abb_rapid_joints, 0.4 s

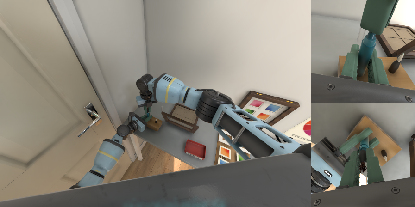R joints 86 4 -80 58 73 -88 -143, 551 -19 132, 0 1 -100, 27 -96 -1, 12. L joints 31 3 -28 73 81 -28 109, 560 -31 66, 61 -77 -18, -79 -62 2, 16. Torso joints 502. Base. Head -8 45. Camera 115 -11 629, 70 -10 -71, -14 -99 0
T_ROB_R: MoveAbsJ [85.7,4.4,-80.5,57.9,72.8,-87.9,-143.2], vmax, fine, tool0;
T_ROB_R: g_MoveTo 12.3;
T_ROB_L: MoveAbsJ [31.0,3.2,-28.0,72.9,81.2,-27.8,108.8], vmax, fine, tool0;
T_ROB_L: g_MoveTo 15.7;
Set_torso [501.6];
Set_base [0.0,0.0,0.0];
Set_head [-7.9,45.0];

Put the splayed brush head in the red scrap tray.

T_ROB_R: MoveAbsJ [86.4,5.1,-79.9,59.7,73.2,-89.2,-142.1], vmax, fine, tool0;
T_ROB_R: g_MoveTo 8.3;
T_ROB_L: g_MoveTo 8.4;
Set_base [-0.1,0.0,0.0];
